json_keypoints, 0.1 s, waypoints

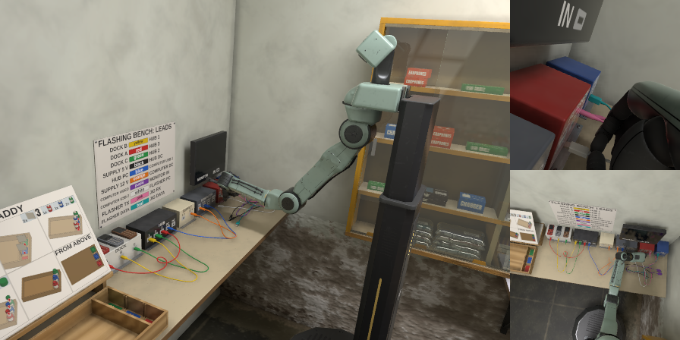R 753 -161 35, 32 -24 -91, 9 -95 29, 0, tips 22 48 129, 25 66 132, 8 53 82, -13 50 72. Base. Camera -286 1391 817, 47 -83 -31, -85 -51 7
{"arm": {"points": [714.0, -131.7, 144.5, 751.7, -151.4, 31.9, 753.4, -170.5, 37.6], "thumb": [22.0, 47.6, 128.7], "index": [24.6, 65.5, 131.7], "middle": [8.5, 52.9, 81.6], "ring": [-13.4, 50.1, 72.1]}, "base": [0.0, 0.0, 0.000]}

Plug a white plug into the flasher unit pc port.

{"arm": {"points": [715.2, -134.7, 145.3, 753.3, -152.6, 32.4, 754.8, -171.9, 37.8], "thumb": [23.2, 50.7, 126.6], "index": [25.5, 61.5, 129.3], "middle": [8.4, 52.8, 80.5]}, "base": [0.2, 0.0, 0.001]}
